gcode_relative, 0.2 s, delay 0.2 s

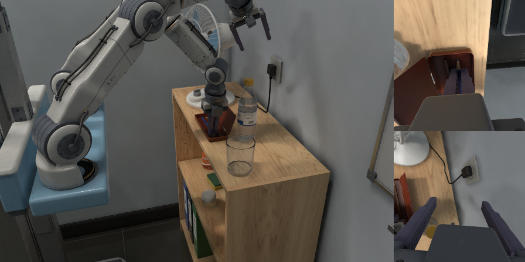R 866 128 1199, 45 37 -81, 89 -26 38, 80. L 718 108 899, 0 21 -98, -100 -2 0, 6. Camera 421 -946 1497, 20 86 -48, 97 -24 -3

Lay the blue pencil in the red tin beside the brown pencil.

T2 G91 G1 X0.0 Y0.0 Z0.0 A0.0 B0.0 C0.0 S20.7
